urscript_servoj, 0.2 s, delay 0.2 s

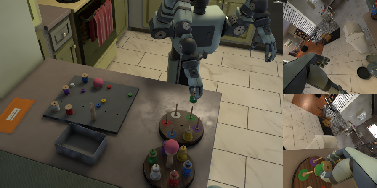R joints 158 -12 -3 104 -15 -16 7, 557 -131 168, 1 1 -100, 99 15 1, 25, tips 13 20 104, 20 56 105, 5 58 105, -8 36 47. L joints 169 22 49 111 67 -28 2, 446 168 280, 0 0 -100, -96 -29 0, 81, tips 13 10 103, 18 -89 104, 3 -89 105, -11 -90 102. Torso joints 717. Base. Camera 1383 -436 910, -75 7 -66, 9 100 0
servoj([2.7659, -0.2110, -0.0604, 1.8066, -0.2678, -0.2791, 0.1137]) # right
rq_move(177) # right
set_thumb([0.013, 0.020, 0.104]) # right
set_index([0.020, 0.056, 0.105]) # right
set_middle([0.005, 0.058, 0.105]) # right
set_ring([-0.008, 0.036, 0.047]) # right
servoj([2.9555, 0.3926, 0.8514, 1.9439, 1.1653, -0.4822, 0.0297]) # left
rq_move(0) # left
set_thumb([0.013, 0.010, 0.103]) # left
set_index([0.018, -0.089, 0.104]) # left
set_middle([0.003, -0.089, 0.105]) # left
set_ring([-0.011, -0.090, 0.102]) # left
set_torso([0.717])
set_base([0.000, 0.000, 0.0000])

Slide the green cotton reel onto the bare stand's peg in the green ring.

servoj([2.7425, -0.1905, -0.0237, 1.8075, -0.2148, -0.2691, 0.0930]) # right
rq_move(224) # right
set_thumb([0.013, 0.031, 0.102]) # right
set_index([0.020, 0.052, 0.104]) # right
set_middle([0.005, 0.051, 0.103]) # right
set_ring([-0.008, 0.035, 0.048]) # right
servoj([2.9548, 0.3915, 0.8510, 1.9418, 1.1653, -0.4828, 0.0286]) # left
